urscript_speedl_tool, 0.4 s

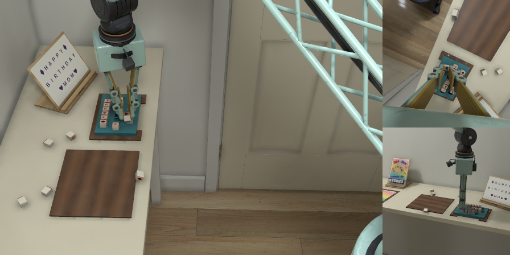R -171 961 1054, 0 100 -2, -96 0 -28, 17. Base. Camera 1035, 1 70 71, 100 -1 0

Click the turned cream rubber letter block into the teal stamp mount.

speedl(in_tool([-0.168, -0.060, 0.004, -0.01, 0.00, 0.61]), a=5)
rq_move(242)
set_base([0.000, 0.000, 0.000])
